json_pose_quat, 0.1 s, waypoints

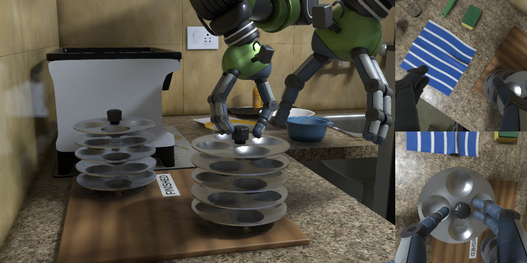R 480 185 1032, 16 24 -96, 98 7 19, 43, tips 0 -31 145, 12 29 147, -12 30 146. L 453 391 1078, 31 15 -94, 42 -91 -1, 120, tips 0 69 145, 12 -68 147, -12 -68 147. Camera 769 871 1188, -28 -93 -22, -96 29 0
{"right": {"position": [0.480, 0.185, 1.032], "rotation": [0.020, -0.667, -0.731, -0.146], "gripper": 0.043, "thumb": [0.000, -0.031, 0.145], "index": [0.012, 0.029, 0.147], "middle": [-0.012, 0.030, 0.146]}, "left": {"position": [0.453, 0.391, 1.078], "rotation": [0.040, -0.962, -0.209, -0.169], "gripper": 0.120, "thumb": [0.000, 0.069, 0.145], "index": [0.012, -0.068, 0.147], "middle": [-0.012, -0.068, 0.147]}}

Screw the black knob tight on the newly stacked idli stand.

{"right": {"position": [0.481, 0.185, 1.030], "rotation": [0.020, -0.667, -0.730, -0.146], "gripper": 0.026, "thumb": [0.000, -0.019, 0.145], "index": [0.012, 0.017, 0.147], "middle": [-0.012, 0.018, 0.146]}, "left": {"position": [0.453, 0.391, 1.077], "rotation": [0.040, -0.963, -0.204, -0.170], "gripper": 0.121, "thumb": [0.000, 0.069, 0.146]}}
